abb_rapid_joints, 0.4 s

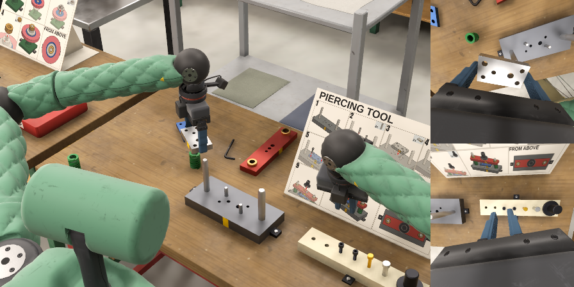R joints 99 56 -81 129 -93 93 68, 639 -201 181, 31 3 -95, 8 -100 0, 23. L joints 100 52 -83 113 -79 101 24, 691 234 190, 0 1 -100, -62 -79 0, 96. Torso joints 545. Camera -406 -551 1149, 67 45 -59, 52 -85 -4
T_ROB_R: MoveAbsJ [99.3,56.0,-81.2,129.0,-93.0,92.6,68.0], vmax, fine, tool0;
T_ROB_R: g_MoveTo 22.6;
T_ROB_L: MoveAbsJ [99.8,52.4,-82.9,113.4,-78.8,101.4,24.3], vmax, fine, tool0;
T_ROB_L: g_MoveTo 95.7;
Set_torso [544.9];

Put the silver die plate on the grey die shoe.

T_ROB_R: MoveAbsJ [99.1,56.1,-81.4,129.1,-93.3,92.4,68.0], vmax, fine, tool0;
T_ROB_L: MoveAbsJ [99.7,43.9,-85.3,115.6,-78.9,97.2,59.8], vmax, fine, tool0;
T_ROB_L: g_MoveTo 84.0;
Set_torso [547.8];
